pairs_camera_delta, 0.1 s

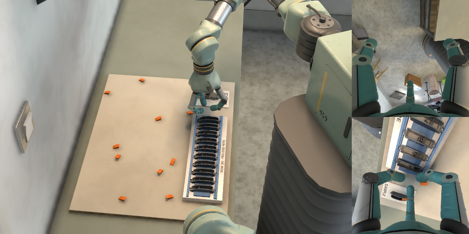R 93 -24 1753, 8 77 63, -96 -11 26, 26, tips 0 -21 132, 18 10 133, -18 11 133. L 57 353 1066, 1 70 71, -31 -68 67, 142, tips 0 82 147, 71 -41 147, -71 -41 147. Base. Camera 2113, -1 -70 -71

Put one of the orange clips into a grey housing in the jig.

R: position x=-34 y=-22 z=+21 rotation rx=+2.8 ry=+18.8 rz=+16.7 grip=+1 thumb thumb_x=+0 thumb_y=+0 thumb_z=+1 index index_x=+0 index_y=+0 index_z=+0 middle middle_x=+0 middle_y=-1 middle_z=+0 | L: position x=+0 y=+0 z=+0 rotation rx=+0.1 ry=+0.0 rz=+0.0 | base forward=+0 left=+0 turn_left=+0.0
